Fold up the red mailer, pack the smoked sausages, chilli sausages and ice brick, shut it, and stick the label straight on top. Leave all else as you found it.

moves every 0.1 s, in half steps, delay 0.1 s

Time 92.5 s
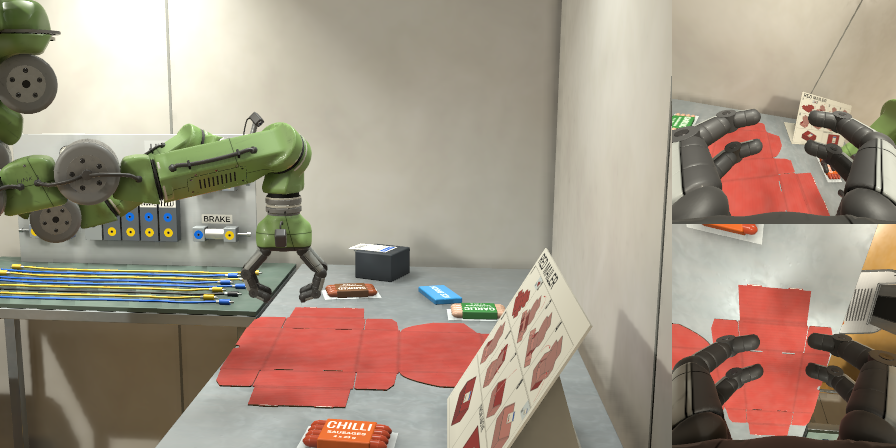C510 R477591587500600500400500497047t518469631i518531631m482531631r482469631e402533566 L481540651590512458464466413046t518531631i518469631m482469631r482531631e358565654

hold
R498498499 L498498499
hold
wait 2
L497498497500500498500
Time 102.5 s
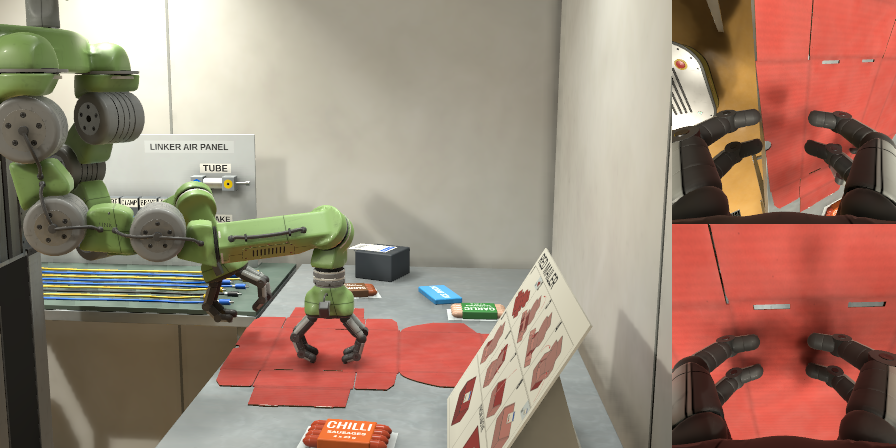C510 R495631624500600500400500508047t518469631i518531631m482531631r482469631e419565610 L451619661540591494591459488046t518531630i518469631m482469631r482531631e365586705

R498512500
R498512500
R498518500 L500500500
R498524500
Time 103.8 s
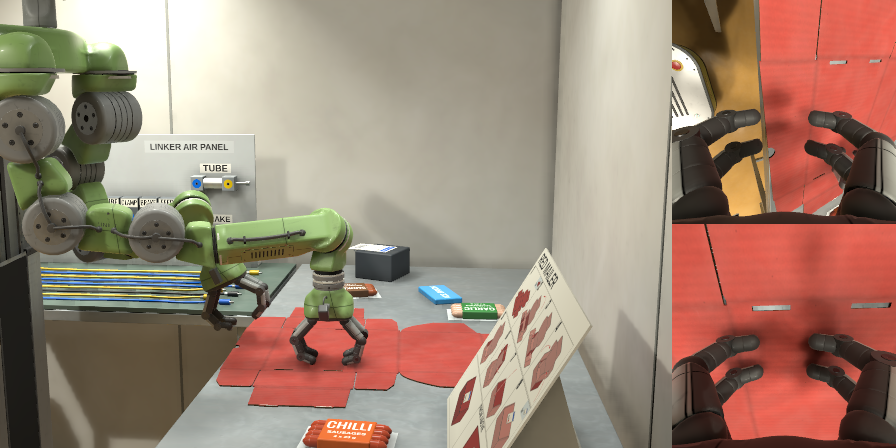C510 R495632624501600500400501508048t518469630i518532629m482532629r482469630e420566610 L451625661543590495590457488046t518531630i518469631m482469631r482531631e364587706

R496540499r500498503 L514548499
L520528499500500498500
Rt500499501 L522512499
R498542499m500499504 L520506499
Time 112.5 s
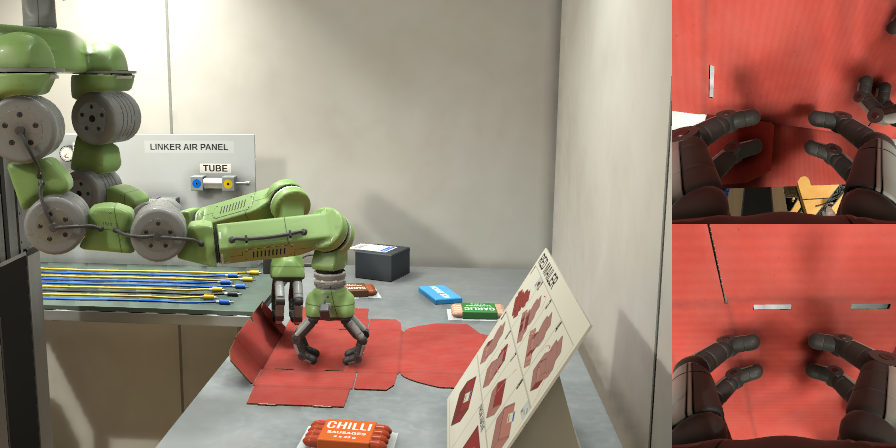C510 R495632624501600500400501508047t518469631i518532630m482531630r482468631e420565610 L473622656498598479515480403047t518531630i518469630m482468631r482531631e402575691

L576440535498506499500
L587468547496508499500m500501500
Rm500507505e491520498 L591494554493510497500e568464517
L592512558492512494500
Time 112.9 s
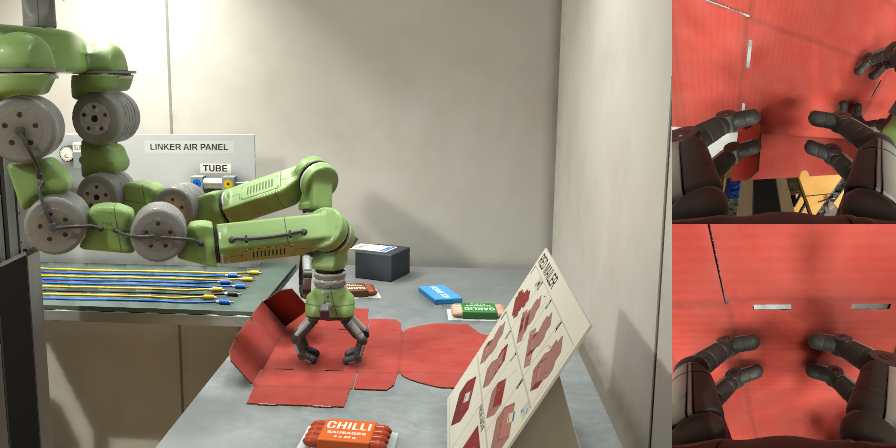C510 R496632624501600500400501508047t518469631i518532630m482532630r482468631e420565610 L489611665498597477510477403047t518531630i518469630m482468631r482531631e414567691

L592520560492514494500
L592520560494514493500
L592520558494512491500
L587524555492512492500
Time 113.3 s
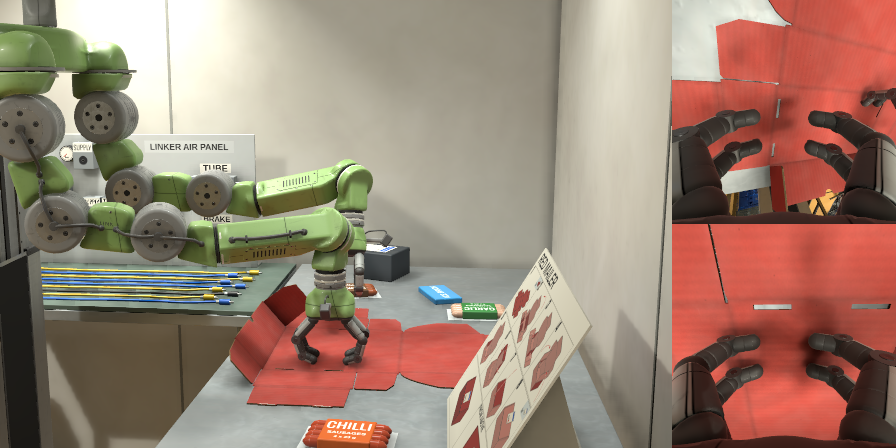C510 R496632624501600500400501508047t518469631i518532630m482532630r482469631e420566610 L507614678499596471499471404047t518531630i518469630m482468631r482531631e430560697

L578534549494510493500
Rm500507505e492516500 L565546540496508493500e555490524
L540556523
L521560509499502496500
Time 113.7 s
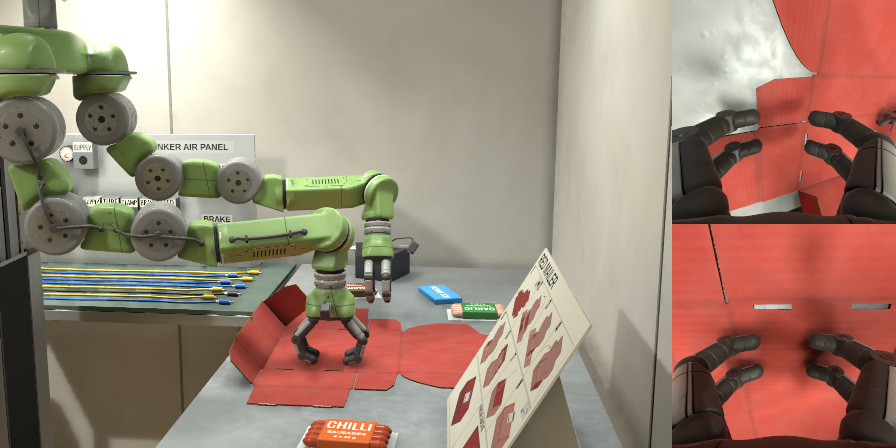C510 R496632624501600500400501508047t518469631i518533630m482532630r482469630e420565610 L522622688500594467491467406047t518531630i518469630m482468631r482531631e445554703

L512554499
L506536490
L500516484
L498508482
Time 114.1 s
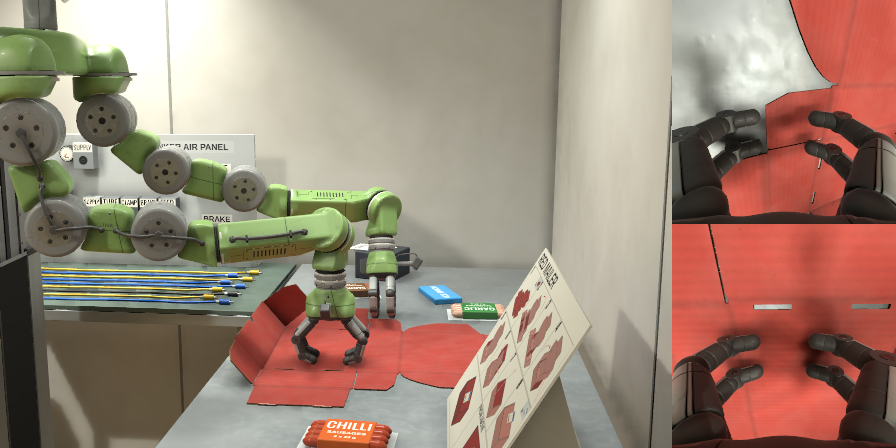C510 R496632624500600500400500508047t518469631i518532630m482532630r482469630e420565610 L524630688502594467490467406047t518531630i518469630m482469630r482531631e448559704

L500508484m500499501
L501508485
L500508484
Lm500501502
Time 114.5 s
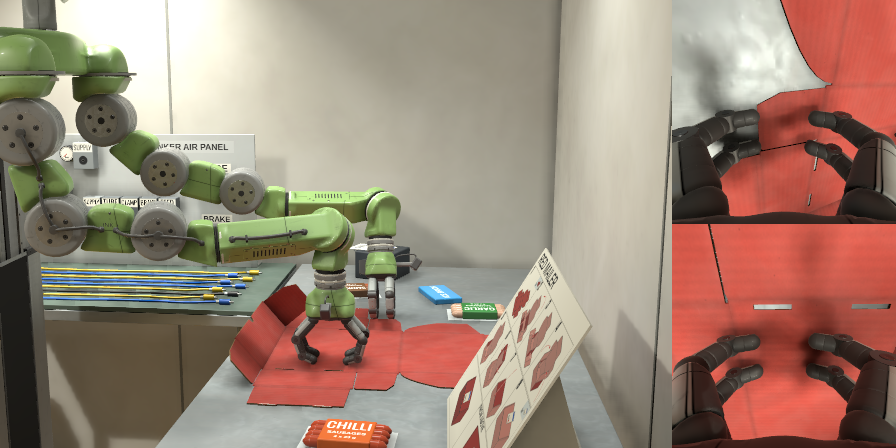C510 R496632624500600500400500508047t518469631i518532630m482532630r482469630e421565610 L523629686502595468490468406048t518531630i518467631m482467630r482531631e447560703

Ri500499504 Li500502500
Li500503500m500503502
Lm500504502
Li500504500
L500510492m500505502
L500508492496500501500i500505499
L502506491m500506501
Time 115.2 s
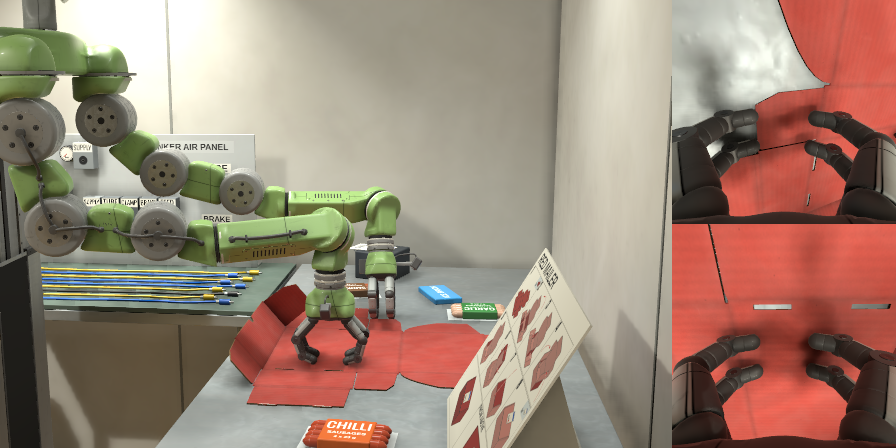C510 R496632624501600500400501508047t518469631i518532630m482532630r482468630e420565610 L523629686502595468490468406048t518531630i518467631m482466631r482531631e447560702

L502502491494500501500
L502498491i500505498
L502494489496500501500m500507500
L502492489496500501500i500500499m500508499
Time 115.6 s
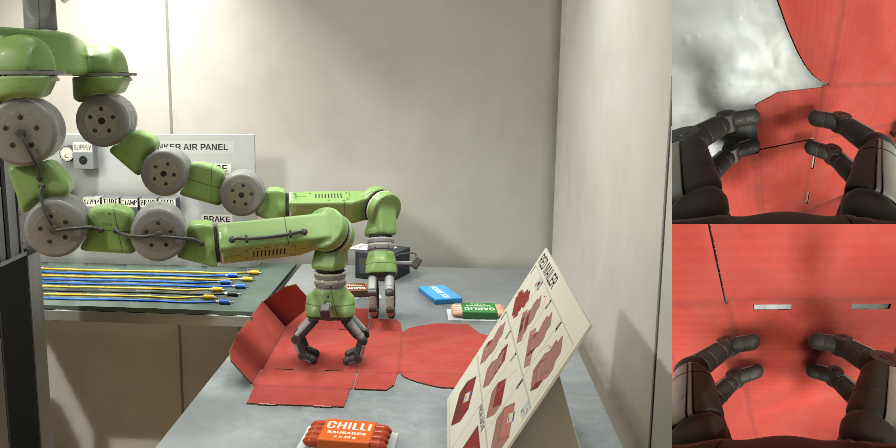C510 R496632624501600500400500508047t518469631i518532630m482532630r482469630e420565610 L523628686501594466490466406045t518531630i518471630m482465633r482531631e447561703

Ri500499505 L502490491i500498501m500510498
L502486489m500511497
L501482485i500498501m500511496
Rr500497502 L499476480500498498500m500512496
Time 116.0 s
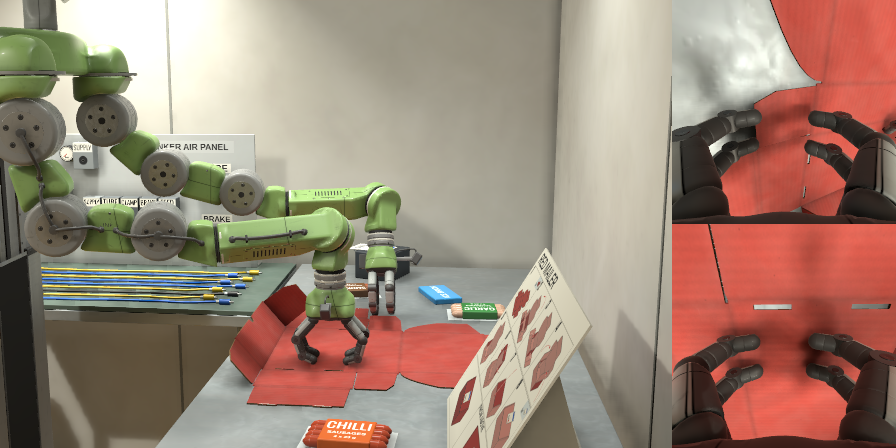C510 R496632624500600500400500508047t518469631i518532630m482532630r482469630e420565610 L523626685501594465490465407046t518531630i518470630m482464633r482531631e446561703

L500472473503498497500m500513495
Rt499499502 L498470466506500499500
Ri500498505m500508506 L498470457506500501500m500514496
L499474451508498500500
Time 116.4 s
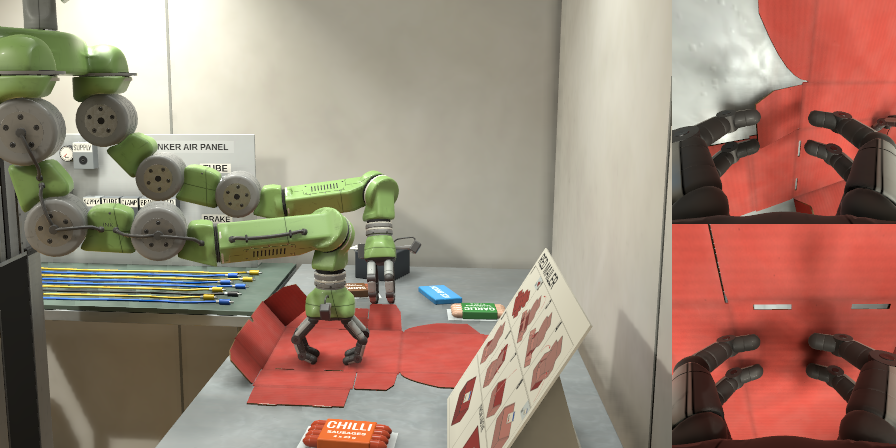C510 R496632624501600500400501508047t518469631i518532630m482532630r482468631e420565610 L523617682504595469490469405046t518531630i518469630m482467629r482531631e444561700

R493544497t500499501m500508505 L498482447508498498500
R493544497i500499504 L497488443506500499500m500507501
L497494443504500499500m500501504
L495500444m500497505
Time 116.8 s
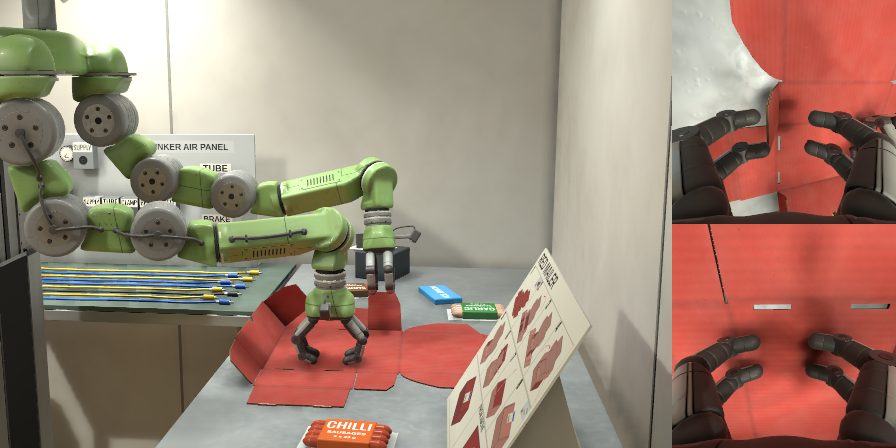C510 R495632624501600500400500508047t518469631i518532631m482531631r482468631e420565610 L522612672505596474490475404046t518531630i518469631m482479625r482531631e443560693

Rt501499501 L495508446501498498500m500494506
L496518448m500491506
L496530450m500489506
Rm500509505r500498501 L498542455498500499500m500487506
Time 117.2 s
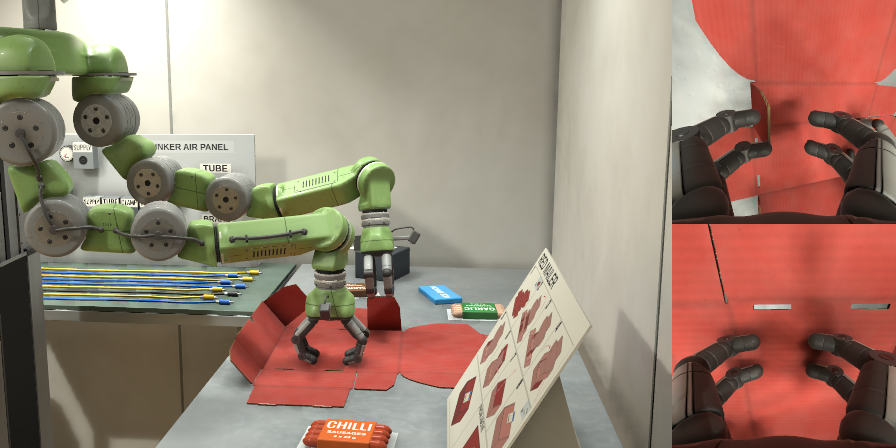C510 R496632624500600500400500508047t519469631i518532631m482531631r482468631e421565610 L521611662507597476490476403046t518531630i518469631m482479627r482531631e442561689

L499544459m500491502
L497542462m500494501
L498542464500498498500m500496500
Ri500498504 L499544469m500498499
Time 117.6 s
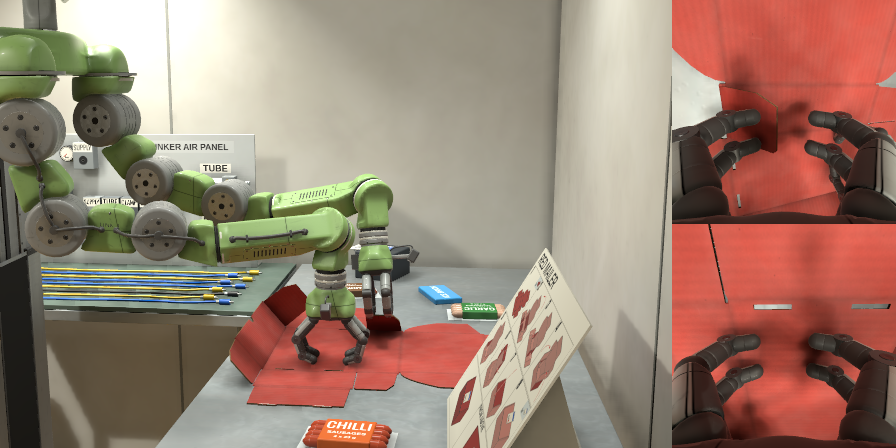C510 R496632624500600500400500508047t519469631i518532630m482532631r482469631e421565610 L520621653508596475490476404047t518531630i518469631m482465633r482531631e441565684

L500542475500500498500m500500499
L501526487500500498500m500502499
Rt499499502 L501512496m500502499
Lm500503500
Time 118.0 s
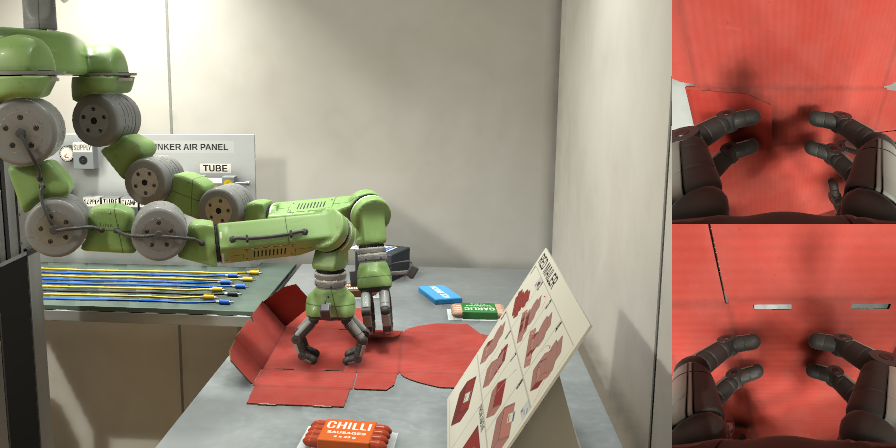C510 R496632624500600500400500508047t519469631i518532630m482532631r482469631e421565610 L520626649509596475490476403046t518531630i518469631m482464631r482531631e440566683

Lm500504501
Rt500498501
Lm500504501
hold
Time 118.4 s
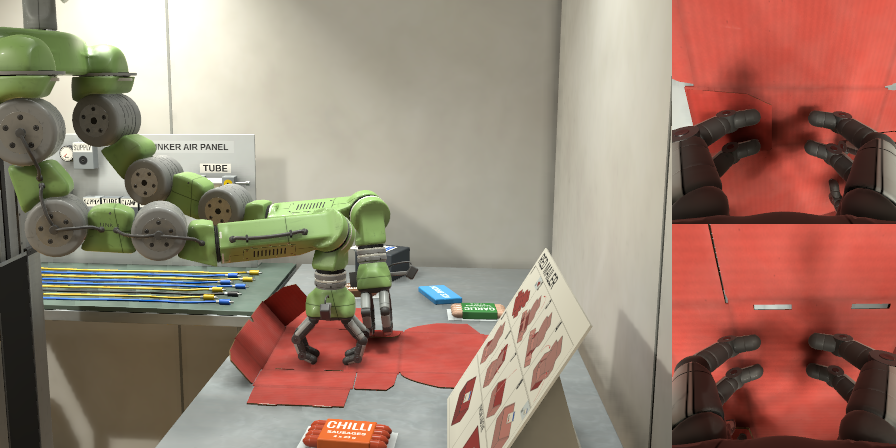C510 R496632624500600500400500509047t518470631i518532631m482532631r482469631e421565610 L520627649509596475490476403046t518531630i518469631m482467630r482531631e440567683

Lm500502502
Ri500497503 Lm500502502
hold
L500494498
L493454497
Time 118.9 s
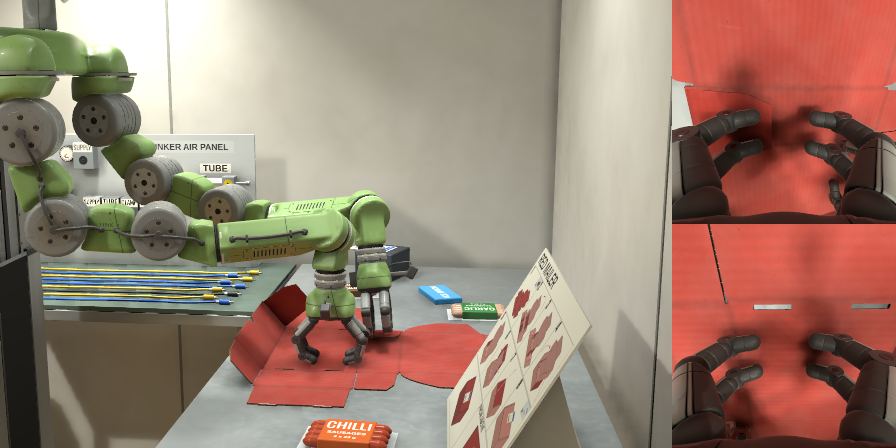C510 R496632624500600500400500508047t518469631i518532630m482532630r482468630e421565610 L520627649509596475490476403047t518531630i518469631m482470631r482531631e440567683

L490416502m500500501
Rm500508505r500497502 L484402510m500499500
L480414527499500502500m500499499
L477456561497500505500m500499499
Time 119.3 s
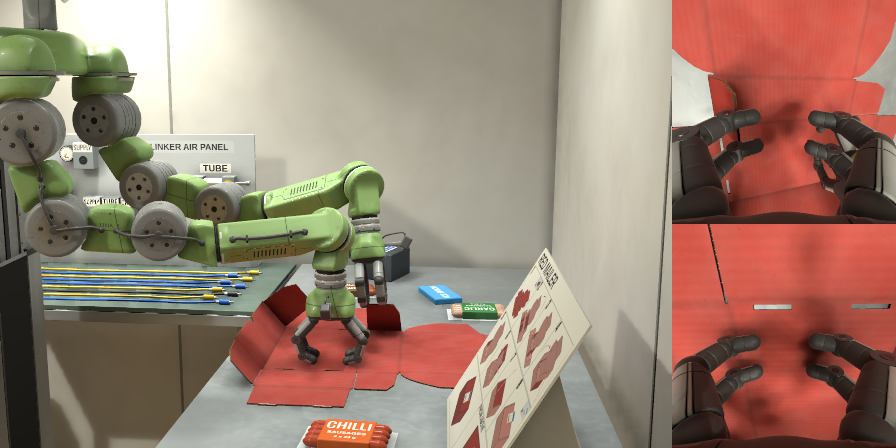C510 R496632624500600500400500508047t518469631i518532630m482532630r482468630e421565610 L515607651510596474490475404047t518531630i518469631m482469632r482531631e437565685

L476496588497502507500m500499499
L475516601498502509500
L475522603498502509500
L473524603496502509500
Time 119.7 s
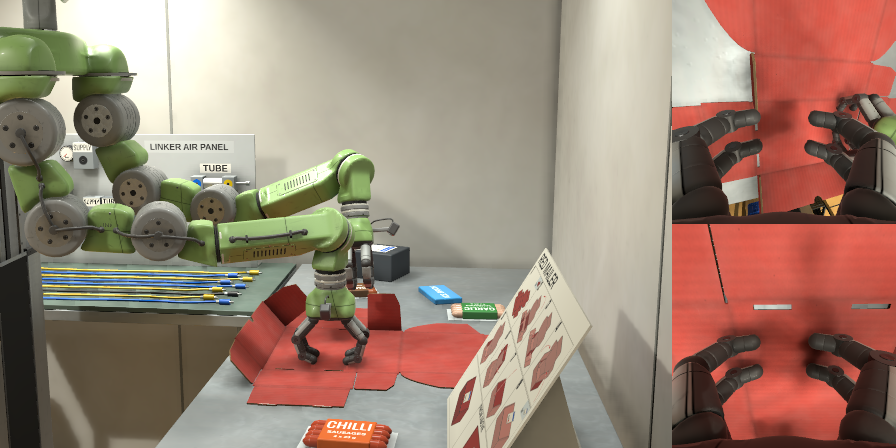C510 R496632624500600500400500508047t518469631i518532630m482532630r482468630e420565610 L509608671506596472490473404047t518531630i518469631m482469631r482531631e432569695

L473524601497502507500
L475524601497502507500
Rt501498502 L475524601497502507500
L476522598498502509500
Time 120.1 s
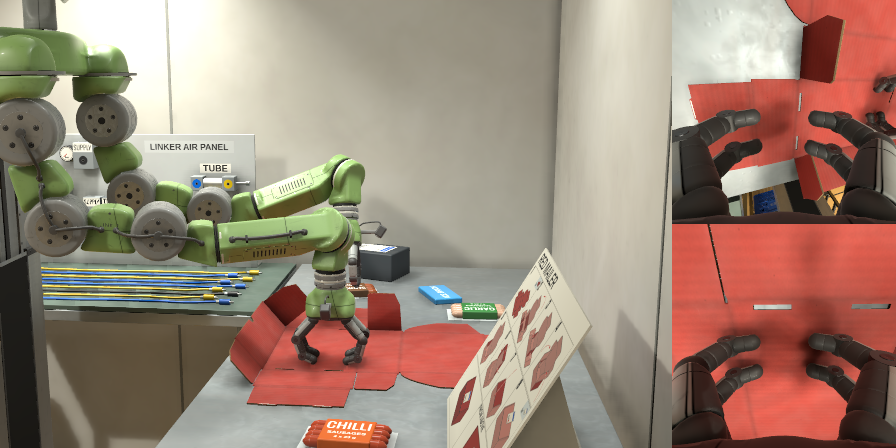C510 R496632624500600500400500508047t518469631i518532630m482532630r482468630e420565610 L502613693501595469490469405047t518531630i518469631m482469631r482531631e427571705

Ri500496504e492516500 L477526592498502509500e491508539
Rr500498502 L480538579e491512533
L485554559499500504500
Rt500498501m500509505 L492568535
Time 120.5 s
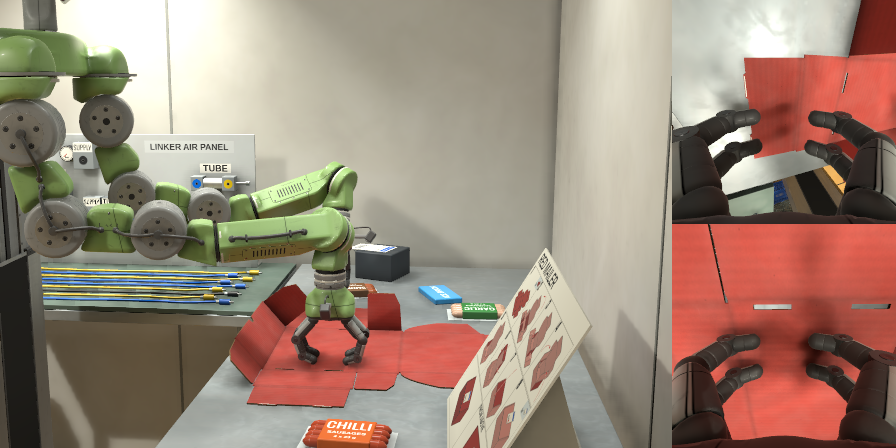C510 R496632624501600500400501508047t519469631i518532630m482532630r482468631e420565610 L497619709498594467490467406047t518531630i518469631m482469631r482531631e426572711

L499568513
L501542494
L503514485
Rt499498501 L502504483
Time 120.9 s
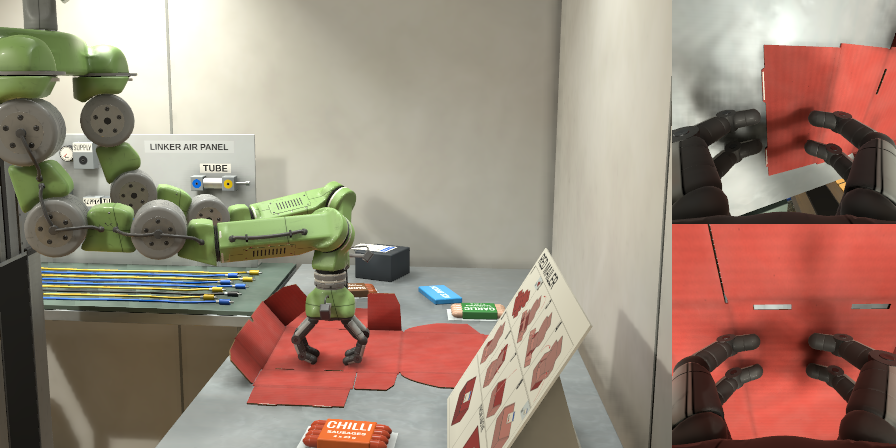C510 R496632624500600500400500508047t519469631i518532630m482532630r482468631e420565610 L496629712497594467491467406046t518531630i518469631m482469631r482531631e424576713

L500502484
L501502485
L503504487
hold
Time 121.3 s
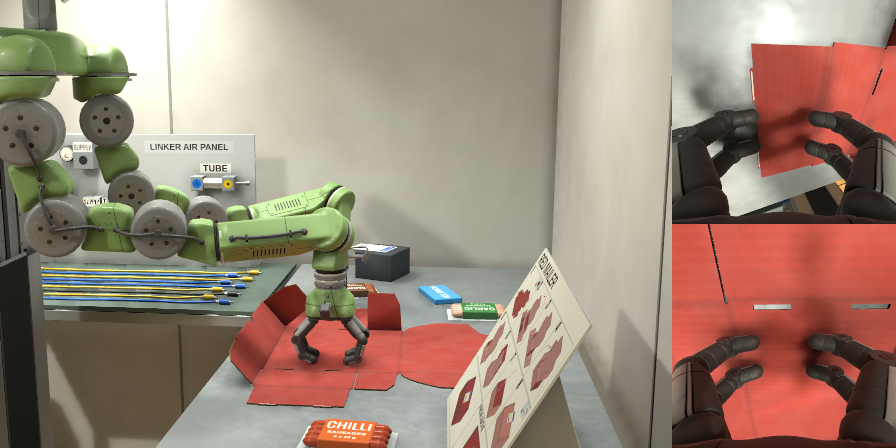C510 R496632624501600500400501508048t518469631i518532630m482532630r482468631e420565610 L495629709497595468491467406049t518531630i518466631m482466631r482531631e424577711

L502504491i500503500m500503500
Rt500499501 Lm500504500
Li500504499
Li500505499m500505499
Rt501500501 L503504493494500501500m500506499
L503500493486500503500i500506499
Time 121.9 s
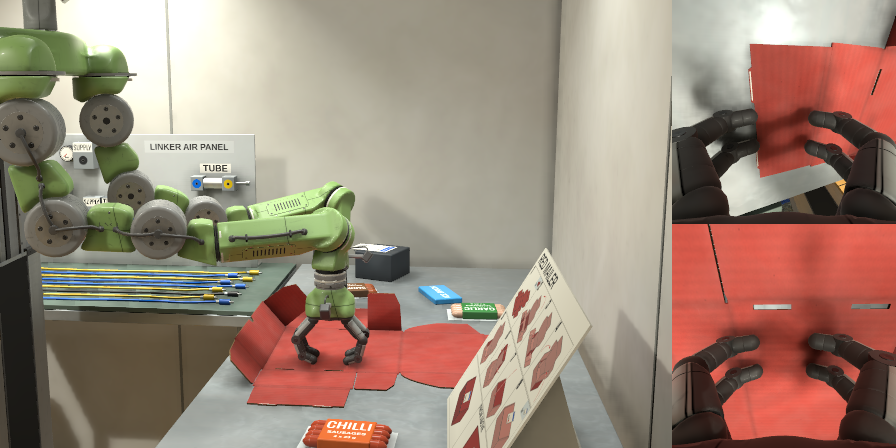C510 R496632624501600500400501508048t518468631i518532630m482532630r482468631e420565610 L495629709497595468491468406049t518531630i518466631m482465631r482531631e424577711

L503496495481500505500m500507499
Rr500499502 L503492495476500504500i500507499
L503490497470502503500m500508499
L503488497468502504500i500507499m500508499
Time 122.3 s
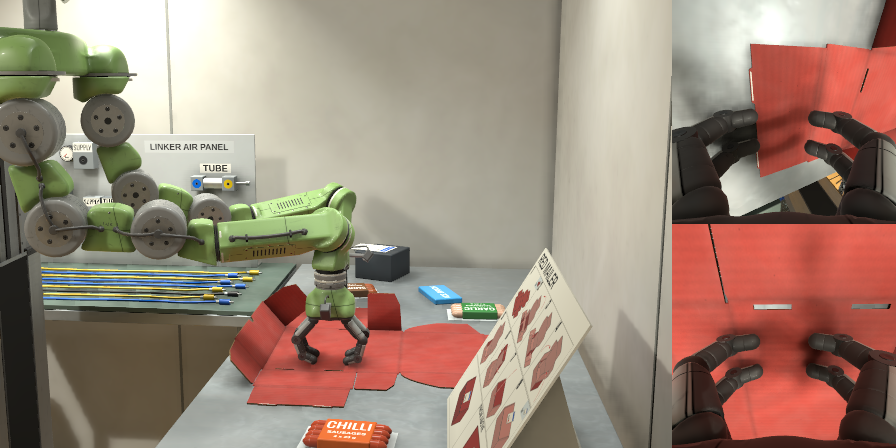C510 R496632624501600500400501508047t519469631i518532630m482532630r482468631e420565610 L496627710496589454491454412049t518531630i518466631m482466631r482531631e426575716

Rt499500501 L503486497470500505500i500508498m500508498
L503484495474500504500m500508498
Rm500509505 L502484489m500508499
L502482483500500500500
